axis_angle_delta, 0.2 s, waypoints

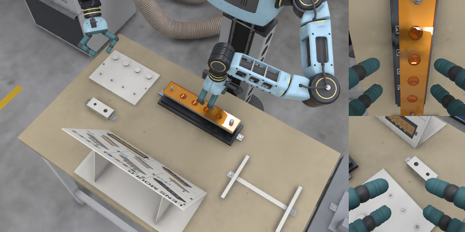R 490 -278 173, 48 57 -67, 77 -64 0, 37, tips 19 -26 111, 19 26 111, -19 26 111, -19 -26 111. L 377 121 133, 1 -1 -100, 100 5 1, 60, tips 19 38 121, 19 -38 121, -19 -38 121, -19 38 121. Base. Camera 992 407 1201, -39 -29 -87, -60 80 1

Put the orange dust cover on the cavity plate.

right position: 0.0 0.1 0.0; rotation: -0.95 0.02 -0.30 0.1; gripper: 3.7; thumb: 0.0 0.0 0.0; index: 0.0 0.0 0.0; middle: 0.0 0.0 0.0; ring: 0.0 0.0 0.0
left position: -2.8 4.7 3.1; rotation: 0.39 0.92 -0.02 0.7; gripper: 6.0; thumb: 0.0 0.0 0.0; index: 0.0 -0.1 0.0; middle: 0.0 0.1 0.0; ring: 0.0 0.0 0.0
base: 0.0 0.0 0.0
